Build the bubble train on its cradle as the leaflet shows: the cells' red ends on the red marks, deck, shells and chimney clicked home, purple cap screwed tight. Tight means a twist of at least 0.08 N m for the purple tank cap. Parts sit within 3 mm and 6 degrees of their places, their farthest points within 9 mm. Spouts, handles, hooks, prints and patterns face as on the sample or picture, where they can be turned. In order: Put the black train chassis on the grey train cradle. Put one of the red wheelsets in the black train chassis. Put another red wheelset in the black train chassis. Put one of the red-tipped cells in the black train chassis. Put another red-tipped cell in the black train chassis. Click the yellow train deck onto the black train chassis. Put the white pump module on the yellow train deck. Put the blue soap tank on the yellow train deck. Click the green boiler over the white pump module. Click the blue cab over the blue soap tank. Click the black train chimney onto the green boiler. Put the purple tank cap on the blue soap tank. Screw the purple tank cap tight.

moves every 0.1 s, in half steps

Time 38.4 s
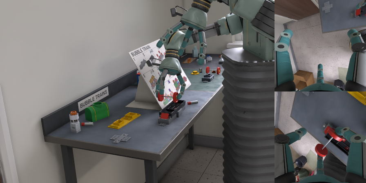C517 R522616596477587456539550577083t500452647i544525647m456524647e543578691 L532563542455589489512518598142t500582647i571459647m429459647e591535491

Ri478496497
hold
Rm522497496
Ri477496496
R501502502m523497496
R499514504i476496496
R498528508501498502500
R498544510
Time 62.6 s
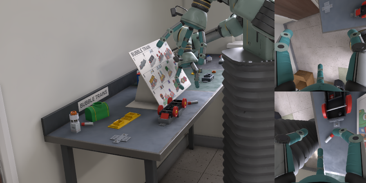C517 R554621640509590458466543584072t500455646i538522646m462522647e565591730 L532563542455589489512518598142t500582647i571459647m429459647e591535491

R514522512
R507512506501506496500
hold
R504500501
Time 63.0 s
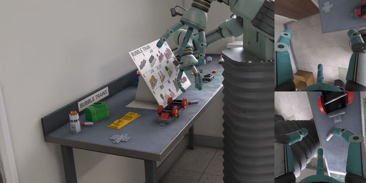C517 R556625642511590458476544587073t500455647i539522646m462522647e568593731 L532563542455589489512518598142t500582647i571459647m429459647e591535491

hold
hold
R502508500
R500518500
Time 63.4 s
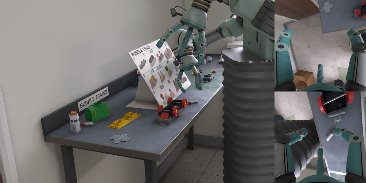C517 R557625642511590458476543587073t500455647i539522646m462522647e568593731 L532563542455589489512518598142t500582647i571459647m429459647e591535491

R500536502
R500550502
R500558502498500500500e527536500
R501558502
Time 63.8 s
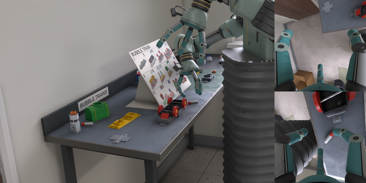C517 R556632642512590458476544587073t500455647i539522646m462522647e570597731 L532563542455589489512518598142t500582647i571459647m429459647e591535491

R502548500
R502536500
R502522500
hold
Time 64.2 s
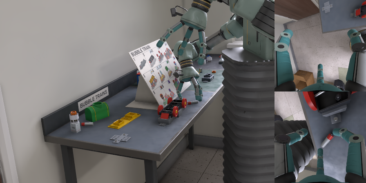C517 R556639642512590457477544587073t500455647i539522646m462522647e574601731 L532563542455589489512518598142t500582647i571459647m429459647e591535491

hold
hold
hold
R502498500500502500500t500504500i496498500m504498500
R502500500t500512500i490494500m510494500
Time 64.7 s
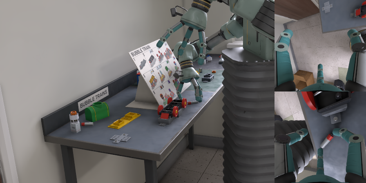C517 R556640642512590457477544587072t500456647i538522646m462522647e574601731 L532563542455589489512518598142t500582647i571459647m429459647e591535491

Rt500512500i490494500m510494500
Rt500511500i490494500m510494500
Rt500502499i496498499m504498499
R501500502t500504498i491496497m509495497
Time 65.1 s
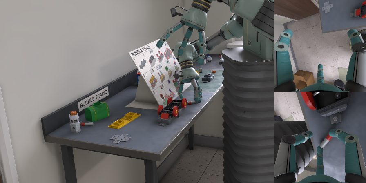C517 R556640642511590457477544587052t500469647i531516647m469517647e574601732 L532563542455589489512518598142t500582647i571459647m429459647e591535491

Rt500508497i485493495m515492494
R502498500t500509497i484493495m516492494
R502486500i484494495
R500474500t500502499m515497495
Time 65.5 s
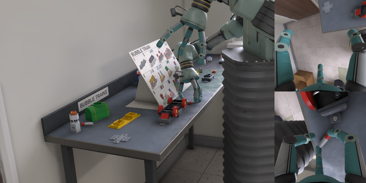C517 R556640642511590457477544587042t500477643i530512646m470511645e574601732 L532563542455589489512518598142t500582647i571459647m429459647e591535491

R499452498501498504500
R497434495506496510500i485497495
R494416484514490526500
R488404474524484543500
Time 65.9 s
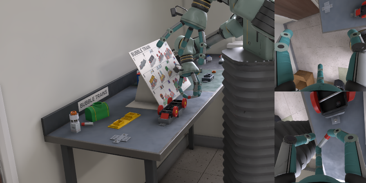C517 R555631641508591460474541587041t500477643i530511646m471510645e569596730 L532563542455589489512518598142t500582647i571459647m429459647e591535491

R482398465532480555500
R477400459537478561500
R475410461536480554500
R476426463530482545500
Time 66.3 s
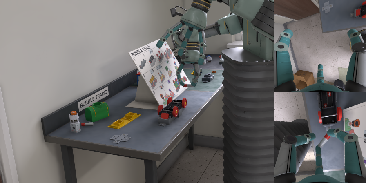C517 R552618637486596474457518588041t500477643i530511646m471510645e552578716 L532563542455589489512518598142t500582647i571459647m429459647e591535491

R481452470521488530500
R486478480512492517500
R492494490
hold
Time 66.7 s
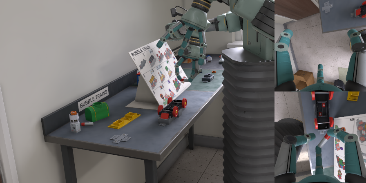C517 R548611632472595484449499586041t500477643i530511645m471510645e545568707 L532563542455589489512518598142t500582647i571459647m429459647e591535491

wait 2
R502498500
hold
R502498500
B500503495
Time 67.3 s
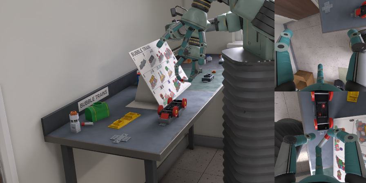C517 R548611632471594484449499586041t500477643i530511645m471510645e545568707 L532563542455589489512518598142t500582647i571459647m429459647e591535491

B501508487
B502515477
B503521468
B503527459
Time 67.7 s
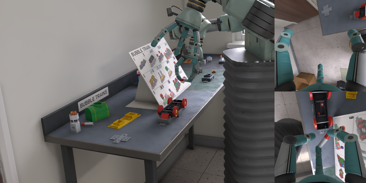C517 R548611633470594485453499589041t500477643i530511645m471510645e550568707 L528563544454588491516519597142t500582647i571459647m429459647e582535489

B504532451
B505536443
B507540437
B507544431
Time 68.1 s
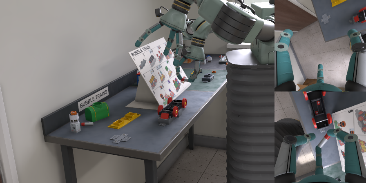C517 R549611632468594491470499595041t500477643i530511645m471510645e563568706 L514563548453589499533518592142t500582647i571459647m429459647e559535485

B508547427
B508549423
B509550420
B509551419
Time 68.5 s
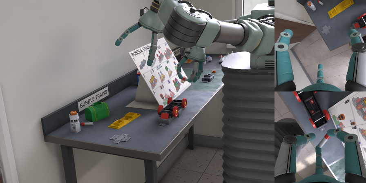C517 R550611632467594499493499600041t500477643i530511645m471510645e581568701 L497563559455589510554518582142t500582647i571459647m429459647e526535487

B509552419
B509552419
B509550421
B508548425
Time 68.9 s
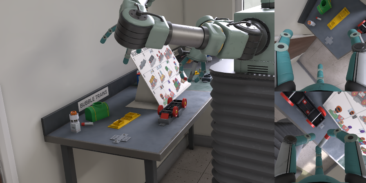C517 R551611632468594507517499599041t500477643i530511645m471510645e598568691 L482563574458589521572518567142t500582647i571459647m429459647e493535497

B507545429
B507542434
B506538440
B505534447
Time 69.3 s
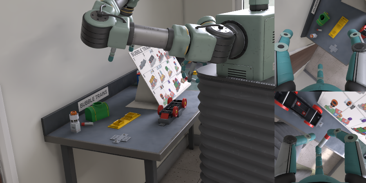C517 R552611632470594513536499593041t500477643i530511645m471510645e610568681 L472563589463589528584518551142t500582647i571459647m429459647e468535512

B504529455
B503523463
B502517472
B501512481
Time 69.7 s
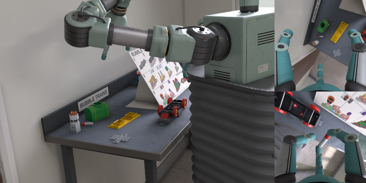C517 R553611632472594516547499588041t500477643i530511645m471510645e616568674 L468563598467589532589518541142t500582647i571459647m429459647e456535522

B501506491
hold
hold
hold
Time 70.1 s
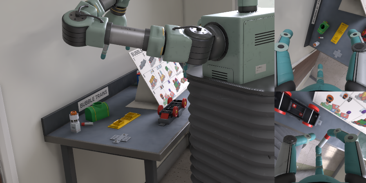C517 R553611632472594517548499588041t500477643i530511645m471510645e617568673 L468563600467589533590518540142t500582647i571459647m429459647e454535524

hold
hold
R493502493499504501500
R484506487496512501500e479500496
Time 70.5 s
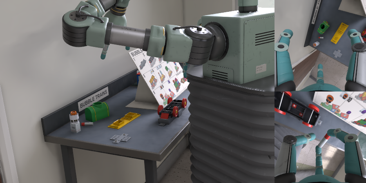C517 R553611632472594517549499587041t500477643i530511645m471510645e616568672 L468563599467589533590518540142t500582647i571459647m429459647e454535523

R473510482490532504500e465494493
R464514476483552506500e455486492
R459514474477568509500e450492488
R459516474475580509500e449498486
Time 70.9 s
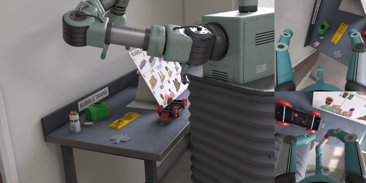C517 R548614629473595516567507574041t500477643i530511645m471510645e609567671 L468563600467589533590518540142t500582647i571459647m429459647e454535523

R459516474473586510500e449504484
R459516474473590510500e453504485
R459514474473590510500e453506482
R459514474473590510500e456506482
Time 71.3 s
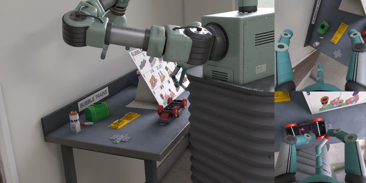C517 R541616625475596514592519534041t500477643i530511645m471510645e601567668 L468563600467589533590518540142t500582647i571459647m429459647e454535524

R460516472473590510500e453504479
R459516474475590509500e455510478
R457516472476588507500e453508476
R457516472479580507500e454508475
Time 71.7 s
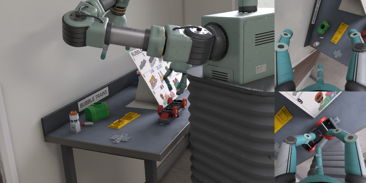C517 R534619621477597512596524484041t500477643i530511645m471510645e594568665 L468563600467589533590518540142t500582647i571459647m429459647e454535524

R462514474484560504500e459500479
R469512478490538504500e466502481
R479506485494520503500e479502487
Re489498494
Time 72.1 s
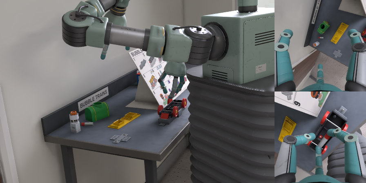C517 R528622617479597511587524457041t500477643i530511645m471510645e588568662 L468563599467589533590518540142t500582647i571459647m429459647e454535524

hold
hold
hold
hold
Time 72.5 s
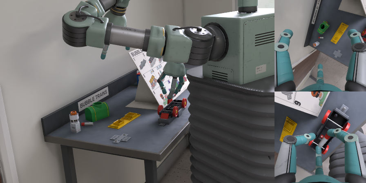C517 R527622617478597511586524456041t500477643i530511645m471510645e587567662 L468563600467589533590518540142t500582647i571459647m429459647e454535524

R506506494501500499500
R510518490504498499500
R513532484507496496500
R513542484507496496500e486502492
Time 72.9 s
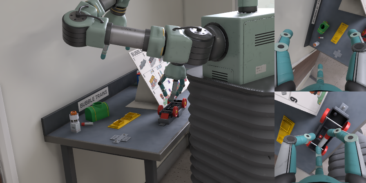C517 R528625615480597513587524457041t500477643i530511645m471510645e586568661 L468563600467589533590518540142t500582647i571459647m429459647e454535524

R511542489
R508534494
R506526497
R504518499
